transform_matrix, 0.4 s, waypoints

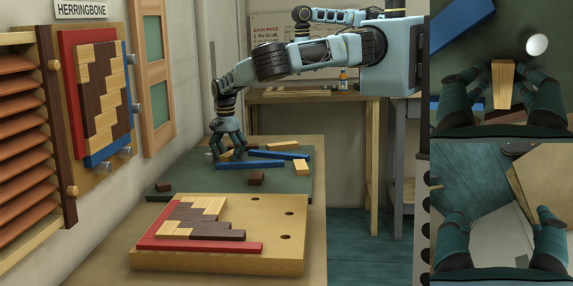R 494 -196 248, 0 0 -100, 0 100 0, 112, tips 19 -66 131, 19 66 131, -19 66 131, -19 -66 131. L 460 359 35, 0 0 -100, 99 13 0, 45, tips 18 31 131, 19 -31 131, -19 -31 131, -19 31 131. Base. Camera -513 1551 462, 63 -74 -24, -77 -64 -7
right matrix: -1.000 0.000 -0.002 0.494 0.000 1.000 0.000 -0.196 0.002 0.000 -1.000 0.248; gripper: 0.112; thumb: 0.019 -0.066 0.131; index: 0.019 0.066 0.131; middle: -0.019 0.066 0.131; ring: -0.019 -0.066 0.131
left matrix: -0.130 0.992 -0.003 0.460 0.992 0.130 0.001 0.359 0.002 -0.003 -1.000 0.035; gripper: 0.045; thumb: 0.018 0.031 0.131; index: 0.019 -0.031 0.131; middle: -0.019 -0.031 0.131; ring: -0.019 0.031 0.131
base: 0.000 0.000 0.000

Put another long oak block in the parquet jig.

right matrix: -1.000 0.000 -0.001 0.493 0.000 1.000 -0.001 -0.196 0.001 -0.001 -1.000 0.248
left matrix: -0.130 0.992 -0.001 0.460 0.992 0.130 0.002 0.359 0.002 -0.001 -1.000 0.035; gripper: 0.036; thumb: 0.018 0.027 0.131; index: 0.019 -0.026 0.131; middle: -0.019 -0.027 0.131; ring: -0.019 0.026 0.131
